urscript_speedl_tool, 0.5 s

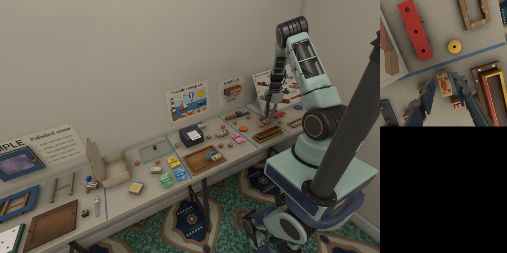R 457 665 974, 0 100 0, 37 0 -93, 38. Base. Camera 1519, -6 58 81, 99 11 0

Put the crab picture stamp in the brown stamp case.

speedl(in_tool([-0.002, 0.001, 0.024, 0.00, 0.00, 0.00]), a=5)
rq_move(185)
set_base([0.000, 0.000, 0.000])
